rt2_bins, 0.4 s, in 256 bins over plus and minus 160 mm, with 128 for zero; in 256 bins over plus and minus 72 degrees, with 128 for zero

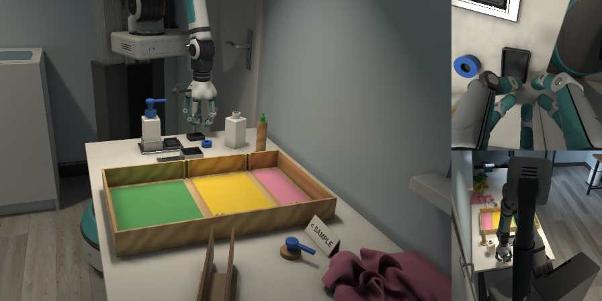R 440 -33 53, 0 0 -100, -44 90 0, 32, tips 0 -24 146, 23 -8 147, 14 19 147, -14 19 147, -23 -8 147. Base. Camera 1546 -939 543, -68 63 -39, 67 74 3

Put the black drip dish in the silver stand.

0 129 128 117 128 128 128 204 128 128 128 128 128 128 128 128 128 128 128 128 128 128 128 128 128 128
